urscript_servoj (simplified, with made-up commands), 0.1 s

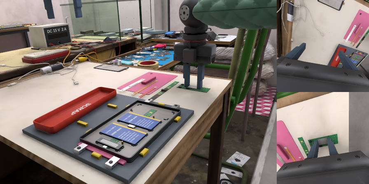R joints 87 22 -90 82 87 -88 67, 874 10 14, 0 0 -100, -11 -99 0, 29. L joints 107 59 -94 99 100 -99 40, 778 399 235, 0 0 -100, 0 -100 0, 110. Torso joints 466. Camera 239 -161 253, 80 46 -37, 48 -88 -6
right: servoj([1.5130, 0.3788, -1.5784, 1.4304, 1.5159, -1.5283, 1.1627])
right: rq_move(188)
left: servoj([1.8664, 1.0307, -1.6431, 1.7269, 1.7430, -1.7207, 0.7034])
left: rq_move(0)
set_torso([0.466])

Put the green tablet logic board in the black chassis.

right: servoj([1.5166, 0.3779, -1.5761, 1.4294, 1.5189, -1.5345, 1.1623])
right: rq_move(199)
